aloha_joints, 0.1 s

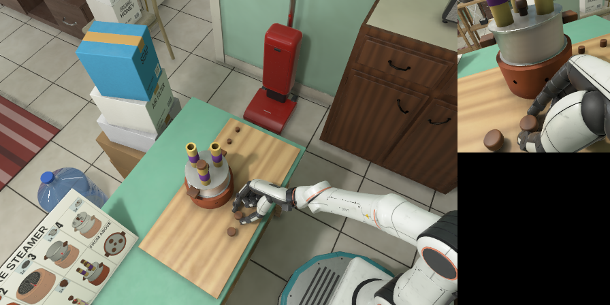R joints 22 6 140 99 43 -91, 576 4 37, 29 67 -68, 91 -41 -1, 13, tips 21 41 177, 22 88 179, 9 62 105, -14 57 94, -31 55 85. Torso joints 361. Camera 356 289 1090, 32 -38 -87, -82 -57 -5
[0.385, 0.100, 2.443, 1.720, 0.747, -1.584, 0.09, 0.021, 0.041, 0.177, 0.022, 0.088, 0.179, 0.009, 0.062, 0.105, -0.014, 0.057, 0.094, -0.031, 0.055, 0.085, 0.361]

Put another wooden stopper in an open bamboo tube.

[0.385, 0.101, 2.443, 1.720, 0.746, -1.585, 0.00, 0.022, 0.047, 0.175, 0.023, 0.082, 0.176, 0.009, 0.062, 0.103, -0.014, 0.057, 0.092, -0.030, 0.056, 0.082, 0.361]
